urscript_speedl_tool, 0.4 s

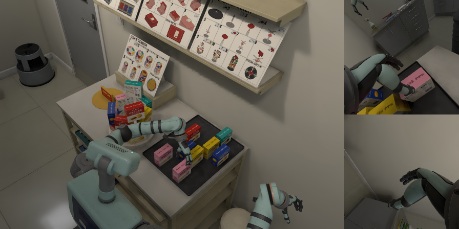R 481 1066 554, 38 84 -40, 73 -1 68, 60, tips 13 3 105, 17 75 106, 3 76 106. L 67 1267 968, -15 98 -15, -69 0 73, 61, tips 12 -3 104, 18 -76 105, 3 -76 105. Base. Camera 1417, 1 69 72, 100 -1 0

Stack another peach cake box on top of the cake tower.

speedl(in_tool([0.000, 0.000, 0.000, 0.00, 0.00, 0.00]), a=5) # right
rq_move(63) # right
set_thumb([0.000, 0.000, 0.000]) # right
set_index([0.000, 0.000, 0.000]) # right
set_middle([0.000, 0.000, 0.000]) # right
speedl(in_tool([-0.003, -0.001, 0.009, 0.00, 0.00, 0.00]), a=5) # left
rq_move(63) # left
set_thumb([0.000, 0.000, 0.000]) # left
set_index([0.000, 0.000, 0.000]) # left
set_middle([0.000, 0.000, 0.000]) # left
set_base([0.000, 0.000, 0.000])
